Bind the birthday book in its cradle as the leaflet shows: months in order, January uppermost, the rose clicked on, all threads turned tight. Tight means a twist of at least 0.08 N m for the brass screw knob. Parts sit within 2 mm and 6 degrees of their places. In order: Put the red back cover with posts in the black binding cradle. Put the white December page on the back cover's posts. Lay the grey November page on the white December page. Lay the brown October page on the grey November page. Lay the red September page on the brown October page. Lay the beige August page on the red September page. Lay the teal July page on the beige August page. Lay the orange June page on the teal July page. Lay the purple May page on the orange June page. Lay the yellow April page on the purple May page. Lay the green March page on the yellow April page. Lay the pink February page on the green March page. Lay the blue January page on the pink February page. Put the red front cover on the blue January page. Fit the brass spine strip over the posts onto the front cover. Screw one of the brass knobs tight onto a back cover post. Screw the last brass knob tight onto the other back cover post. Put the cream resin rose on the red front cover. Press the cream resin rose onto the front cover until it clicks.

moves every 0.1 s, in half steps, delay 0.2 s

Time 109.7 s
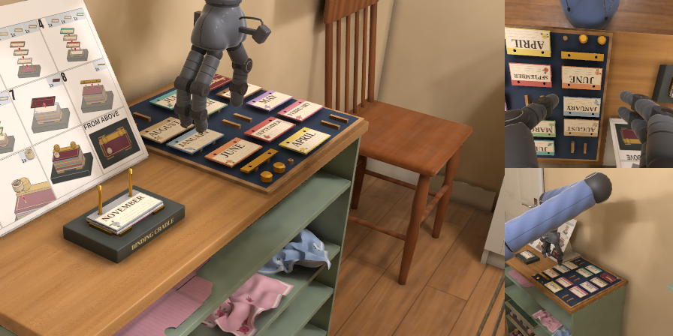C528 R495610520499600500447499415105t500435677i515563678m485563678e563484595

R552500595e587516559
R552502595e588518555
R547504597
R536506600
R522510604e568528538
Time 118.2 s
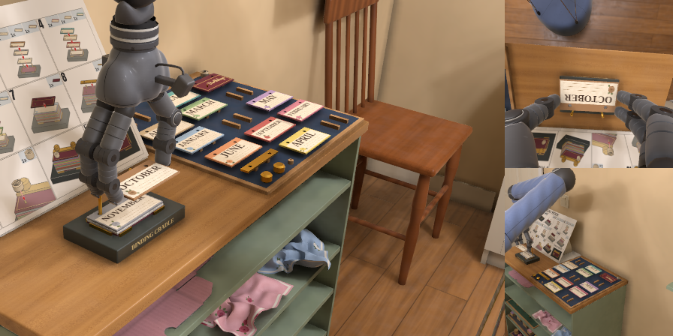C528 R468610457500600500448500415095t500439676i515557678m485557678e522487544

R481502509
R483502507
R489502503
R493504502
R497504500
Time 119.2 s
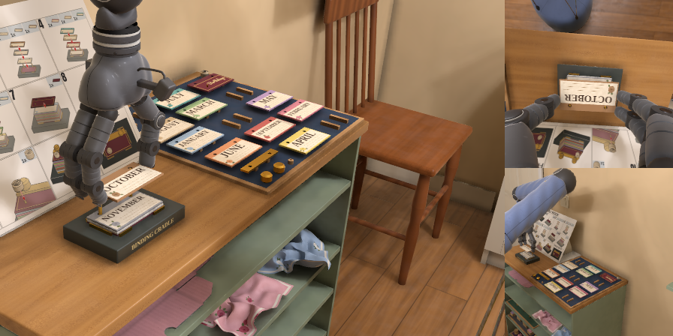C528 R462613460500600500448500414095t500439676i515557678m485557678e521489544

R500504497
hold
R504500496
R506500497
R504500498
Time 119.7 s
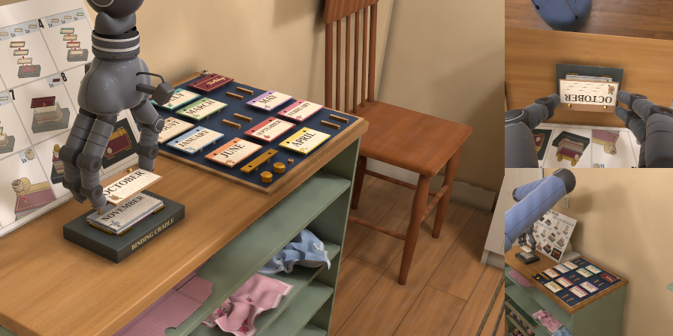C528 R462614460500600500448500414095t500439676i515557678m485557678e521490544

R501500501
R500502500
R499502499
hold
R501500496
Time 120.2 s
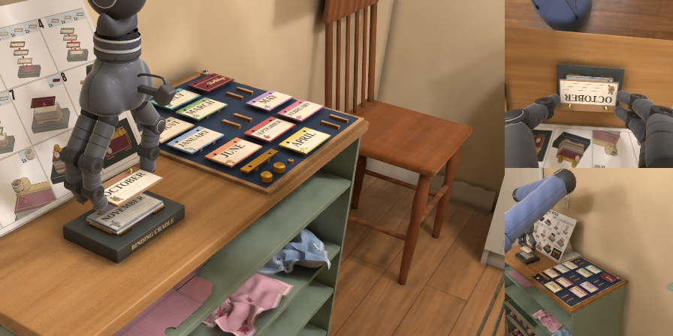C528 R463615460500600500448500414095t500439676i515557678m485557678e521490544

hold
R503502497
hold
hold
hold
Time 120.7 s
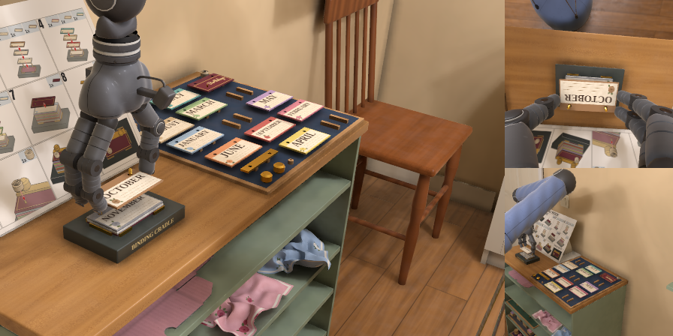C528 R463616460500600500448500414095t500439676i515557678m485557678e521490544

R501504499
R501514499
R501528499
R500534497
R500530497
R503520497t500507500i500494500m500495500
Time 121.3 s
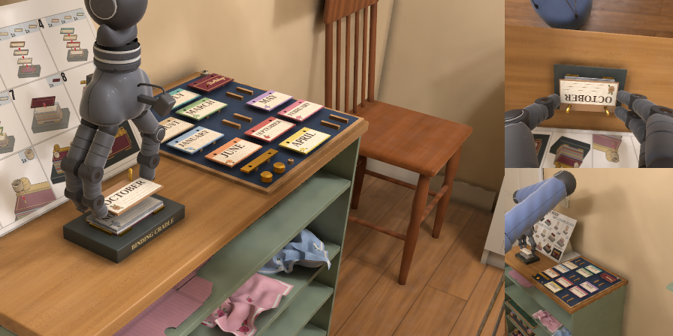C528 R463619460500600500448500414095t500439676i515557678m485557678e520493544

R503510497t500502500i500498500m500498500
Rt500499500i500501500m500501500e498500496
Rt500498500i500502500m500502500
R501500499t500497500i500504500m500504500
Rt500496500i500504500m500504500
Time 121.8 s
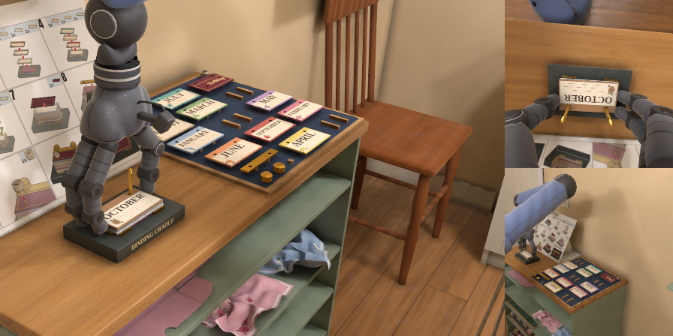C528 R462624460500600500448500414097t500438676i515558677m485558678e518496544

Ri500504500m500505500
Rt500499500i500502500
Rm500505500
hold
Rm500504500
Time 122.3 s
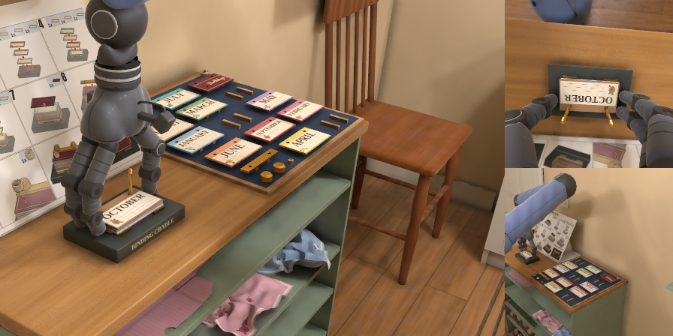C528 R462624460500600500448500414105t500434676i515562677m485562678e519496544

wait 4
R501486499
R501468499
R501438499i500501500m500499500
R507418504t500501500
R526428534e534456534
R545460567e544468564
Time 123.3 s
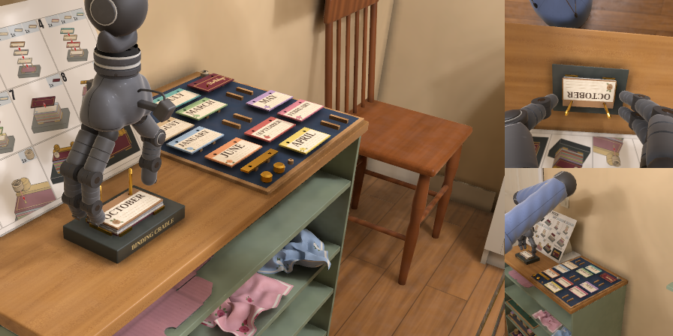C528 R463618460500600500448500414107t500435676i515562677m485565678e520492544

R556484588e550484585
R560498592e550498588
R560504592e551502587
R561506590e554504584
R561508590e558506585
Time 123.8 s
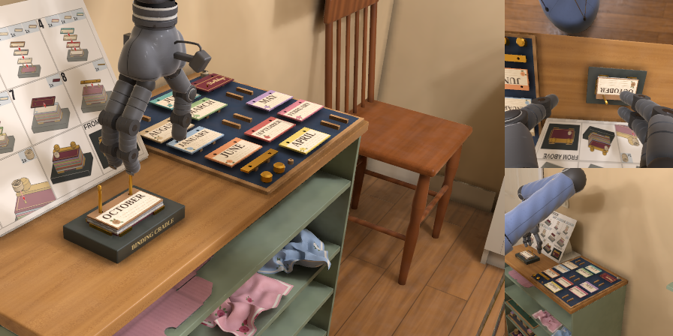C528 R474608478499600500448499414106t500435676i515563677m485564678e533484562

R563510592e562510583
R563512592e565512580
R561514590501502499500e568514577
R560514592e570514574
R558514590e573518574
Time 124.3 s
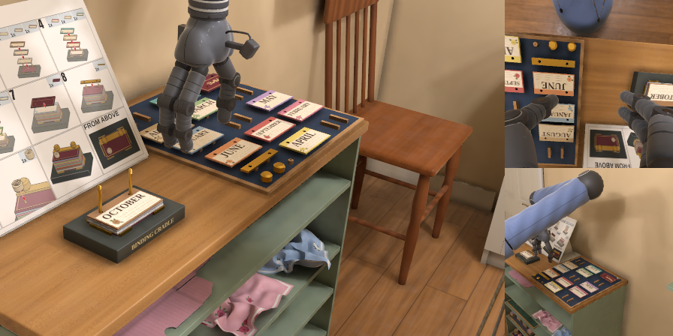C528 R492611505499600500448499414106t500435676i515563677m485564678e554486589

R561514590e579522574
R561516590e583522569
R561514590e587520565
R557514586e585524561
R548510570e570522547
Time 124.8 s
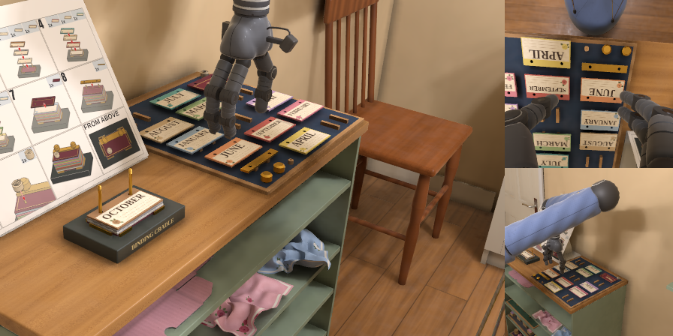C528 R507616527500600499448499415106t500435676i515563677m485564678e572489605

R535508551
R520502529
R511500512
hold
hold
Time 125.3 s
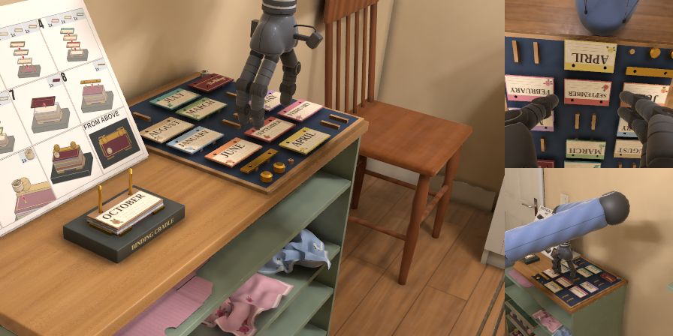C528 R518619544500600499448499415106t500435676i515563677m485564678e589494616

hold
hold
hold
R501498499500502500500
hold
hold
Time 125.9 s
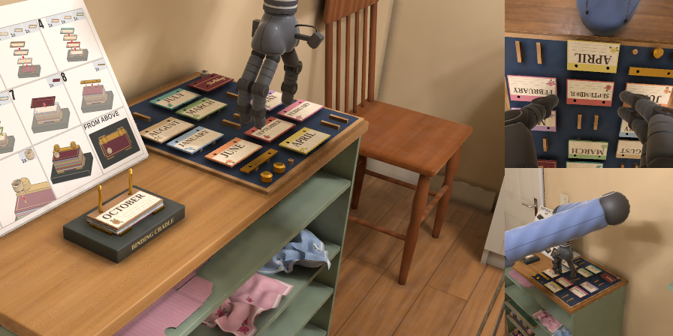C528 R519619545500600500448500415106t500435676i515563677m485564678e590494616

hold
R496506496
R493514496
R493524496
R496528499
R500526500
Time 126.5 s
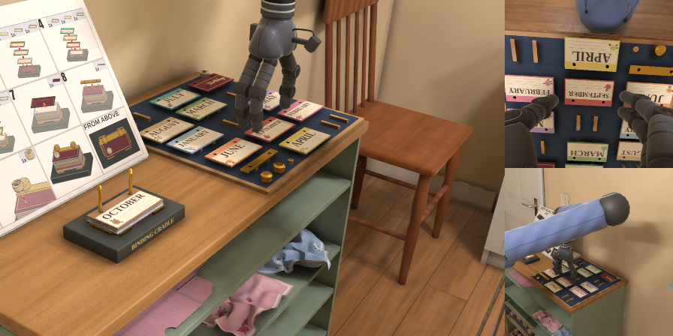C528 R517621545500600500447500415106t500435676i515563677m485564678e588495616

R503520500e497510503
R503514500e499506501
R501508499e500508503
R501504499e502510504
Ri500500501m500499501e502508504
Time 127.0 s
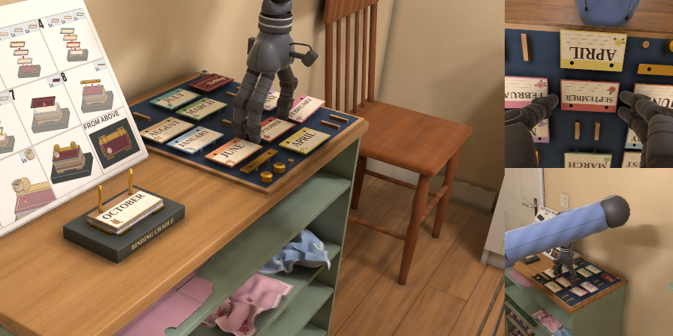C528 R517628545500600500447500415106t500435676i515563677m485564678e586498616

hold
Rt500504501i500494501m500494501
Rt500505500
Ri500495500m500495500
Ri500495500m500495500
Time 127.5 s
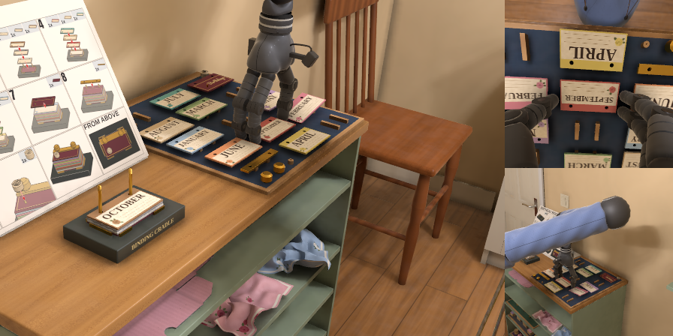C528 R517628545500600499447499415104t500436676i515562678m485563678e586499617

Rt500503500i500495500m500495500
Rm500495500
Rt500500501i500498500m500498500
Rt500503500i500496500m500496500
Rt500507500i500494500m500494500
Rt500507500i500493500
Rt500508500i500492500m500492500
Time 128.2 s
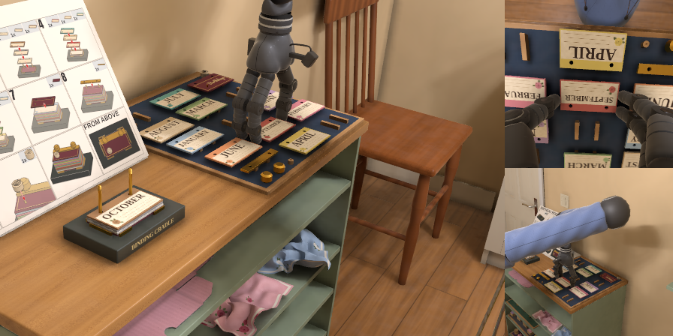C528 R517628545500600499447499415097t500440676i515559678m485559678e586499616

hold
Rt500508500i500492500
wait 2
R501488499
R501472496
R495458479
R485454457
R471462431e445470459
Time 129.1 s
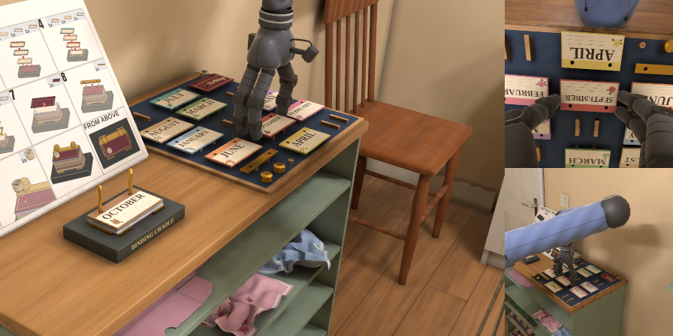C528 R517624545500600500447499415095t500440676i515558678m485558678e587497616

R460470410e426472447
R457476399e418476439
R458476397e420480436
R459476399e424484435
R459476399e427488434
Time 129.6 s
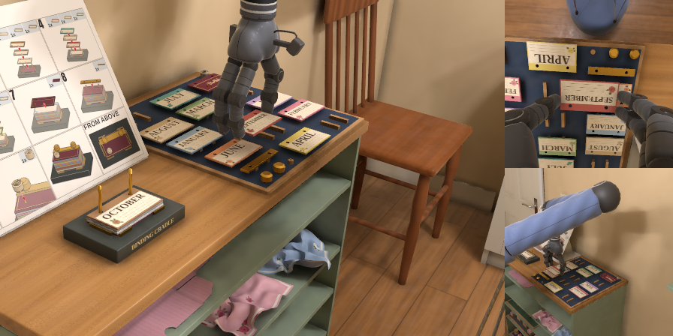C528 R508616524500600500447501415095t500440676i515558678m485558678e571489604

R458476397e430488431
R458478397e433488428
R456478396e435492425
R455480398e437494424
R451484399499498501500e438500422
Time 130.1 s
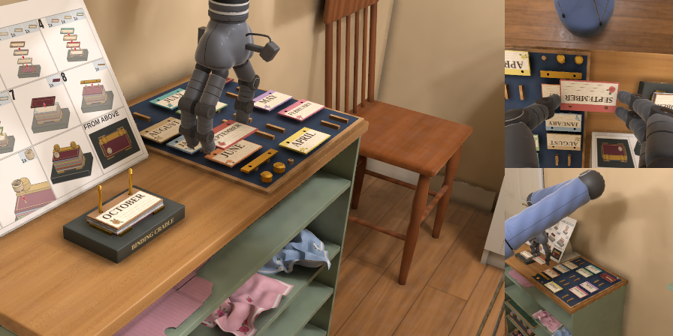C528 R496611498500600501447501415095t500440676i515558678m485558678e551484584

R447490401e439504421
R443496405e442508418
R439500410e445512418
R445502418e452514425
R451502429e460516434
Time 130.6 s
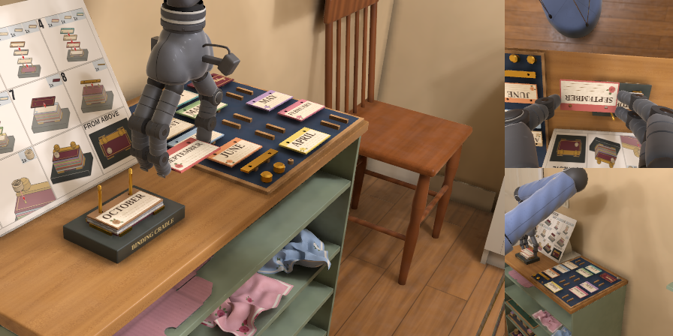C528 R481608472501600500448501415095t500440676i515558678m485558678e533482561

R463502445e470514449
R475502462
R486502477
R492500488
hold
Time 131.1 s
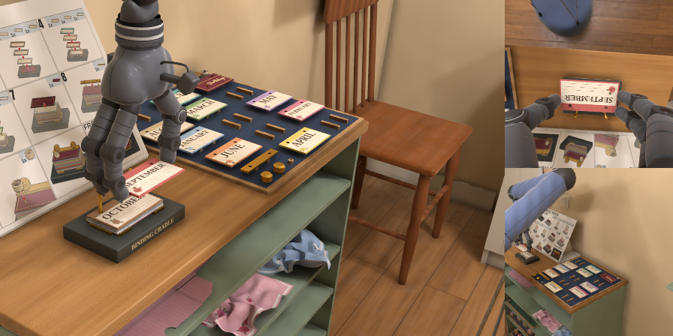C528 R470609457500600500448500415095t500440676i515558678m485558678e524485545

hold
hold
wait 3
R496502502
R490504505500498500500
R482504508
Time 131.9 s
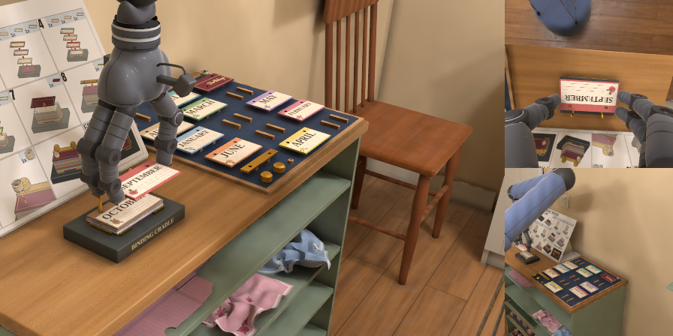C528 R469610456500600500448500415095t500440676i515558678m485558678e523486544

R479502511
R481502509
R485502508
R490504505
R493504502
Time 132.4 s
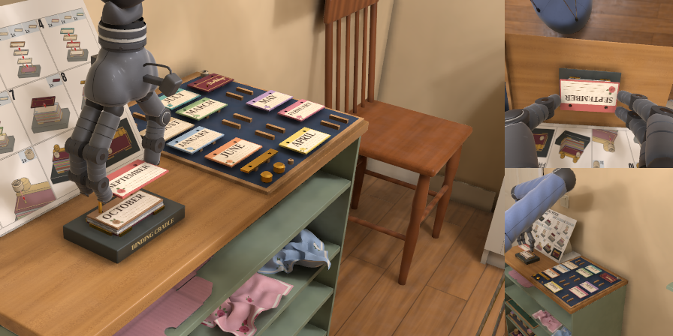C528 R464611459500600500448500414095t500440676i515558678m485558678e522487544

R497504500
R499504499
R501504499
R501504499
R501504499
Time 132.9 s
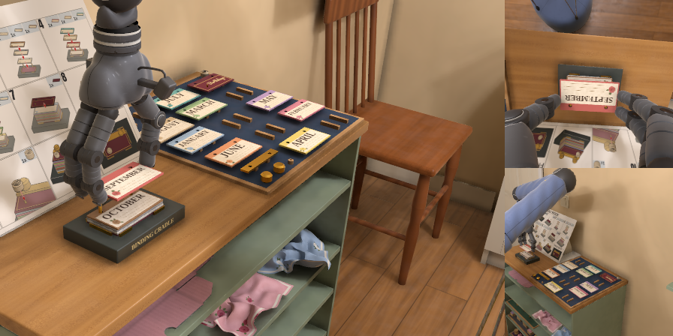C528 R463613460500600500448500414095t500440676i515558678m485558678e522488544

R500504497
hold
R501500496
R503500497
R506502497e498498496
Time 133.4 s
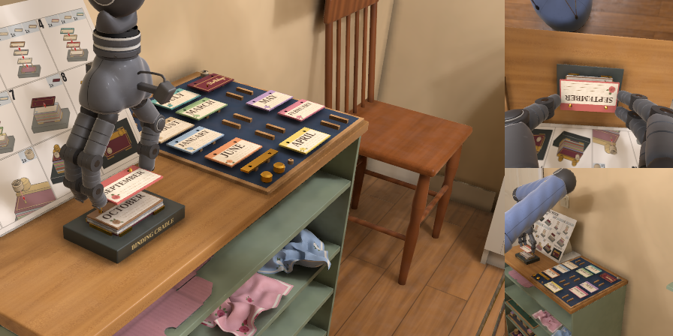C528 R463614460500600500448500414095t500440676i515558678m485558678e521489544

R504500498e498500496
R501500501
hold
R499500499
R498500496
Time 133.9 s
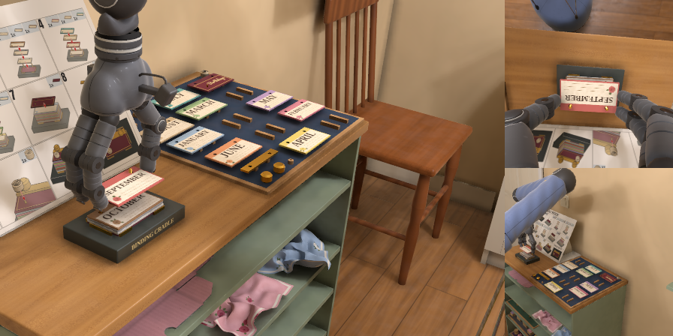C528 R463615461500600500448500414095t500440676i515558678m485558678e521489544

R501502496
hold
R503500497
R501500499
hold
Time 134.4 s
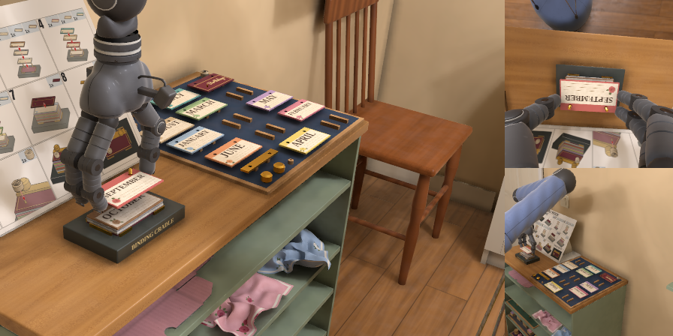C528 R463616460500600500448500414095t500440676i515558678m485558678e521490544

hold
hold
R503504497
R503512497
R501524499
R500532497
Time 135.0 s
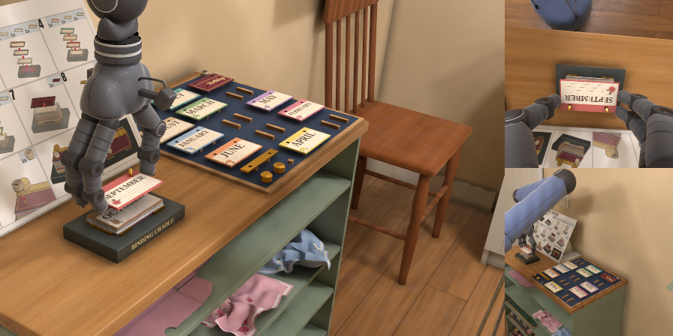C528 R463617460500600500448500414095t500440676i515558678m485558678e521490544

R500528497
R501518499t500507500i500494500m500495500
Rt500502500i500498500m500498500
R503502497t500499500i500501500m500501500
Rt500498500i500502500m500502500
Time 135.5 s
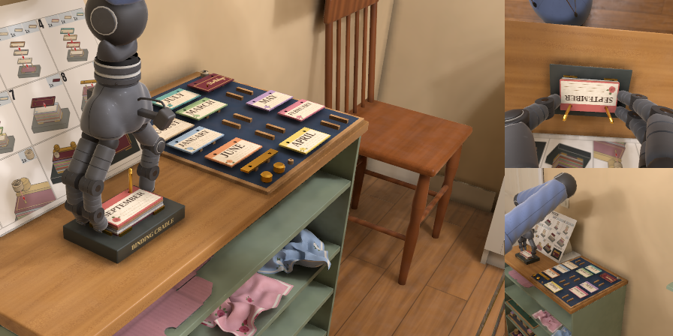C528 R463623460500600500448500414096t500440676i515558678m485558678e519495544

Rt500497500i500504500m500503500
Rt500496500i500504500m500504500
R501498499
Rt500499500
hold
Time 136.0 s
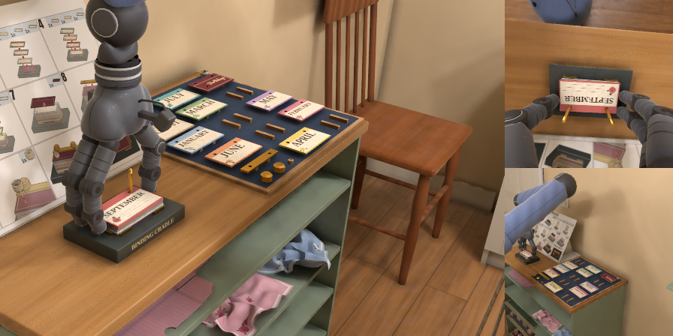C528 R463624460500600500448500414104t500436676i515562678m485562678e519495544

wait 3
R501484499e503490494
R501468499
R501440499
R505422507
R520434534e531460531
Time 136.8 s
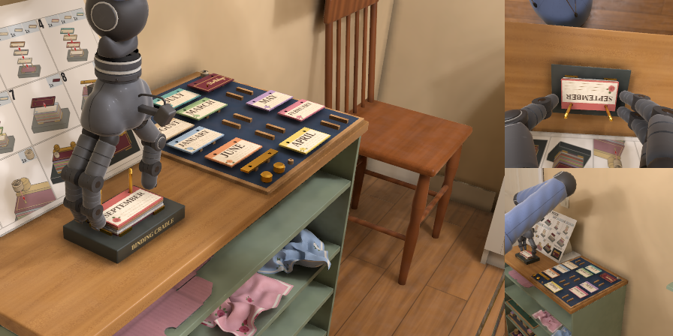C528 R463621460500600500448500414105t500435676i515563678m485563678e520493544

R536462568e541470562
R546486590e545488581
R549498595e547498585
R547504594501500499500e548502581
R549504592e552502579
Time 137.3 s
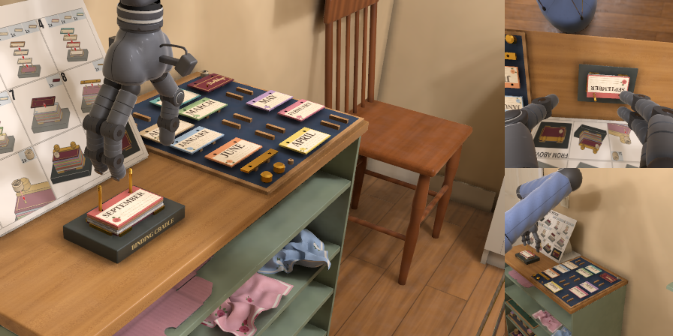C528 R469608473499600500448499414105t500435676i515563678m485563678e530484556

R550504594e557504581
R549502595e559506580
R547504594e561506576
R549506595e565508575
R543506595e566510570
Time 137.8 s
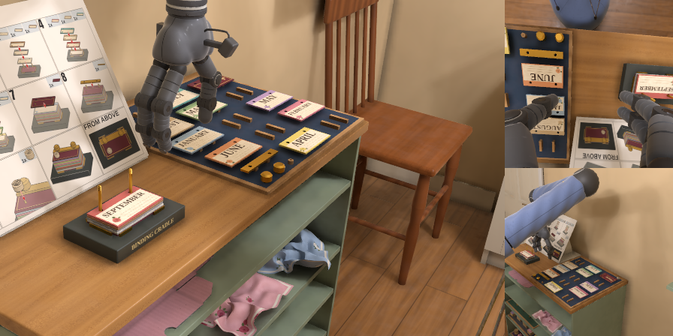C528 R482609499499600500448499414105t500435676i515563678m485563678e546484579

R531508598e563514565
R499514594e544518547
R468520587e520524529
R437522564501502499500e489524503
R420524544e467524486
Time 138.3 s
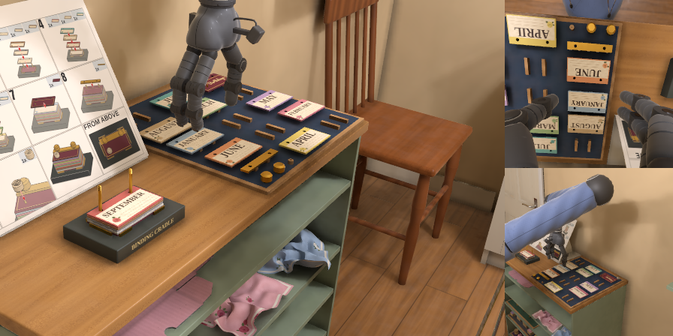C528 R491612525500600499449499414105t500435676i515563678m485563678e563486597

R426518528e464520481
R446512518
R471504509
R486502501
R494500497
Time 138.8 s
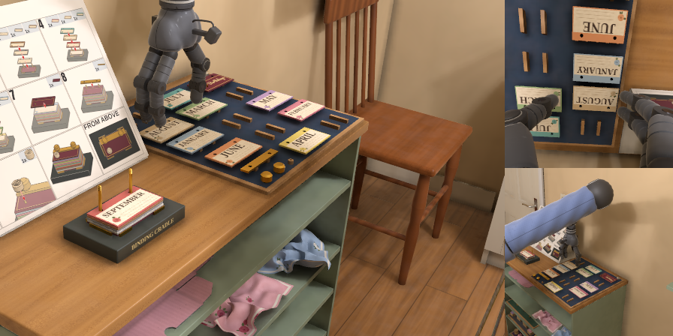C528 R474618538501600499448500415105t500435676i515563678m485563678e557491595

hold
R500496497501502501500
R501496499
hold
hold
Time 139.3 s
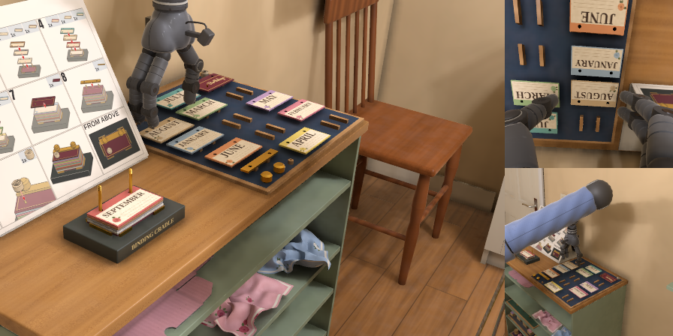C528 R471619539500600500447500415105t500435676i515563678m485563678e556492594

hold
R493506493
R488514489
R488524489
R491528492
R497526494
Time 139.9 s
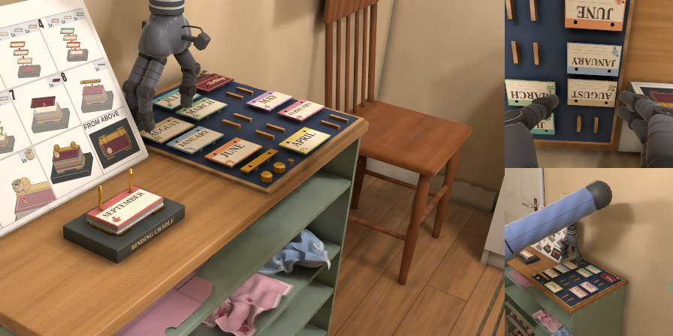C528 R470621538500600500447500415105t500435676i515563678m485563678e554493593

R500520497m500500501
R501512499e494506497
R501508499e496504499
R501502496
hold
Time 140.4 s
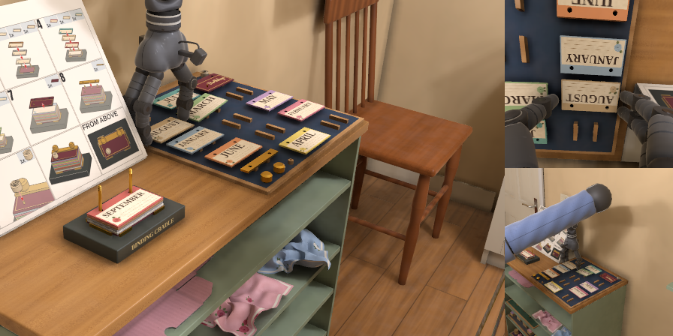C528 R469628537500600500447500415105t500436676i515563678m485563678e551497592

hold
Rt500505501i500495501m500497500
Ri500494501m500496500
Rt500505500i500499500
R501500499m500501500
